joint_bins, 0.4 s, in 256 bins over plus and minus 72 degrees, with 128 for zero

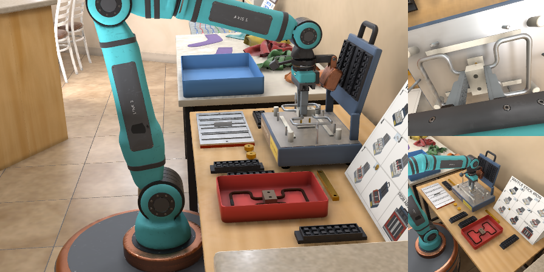R joints -27 -14 121 0 73 2, 450 196 129, 0 0 -100, -42 91 0, 29. Camera 764 -1367 639, -35 87 -35, 93 36 -3

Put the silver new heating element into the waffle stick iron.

128 128 131 128 124 129 0
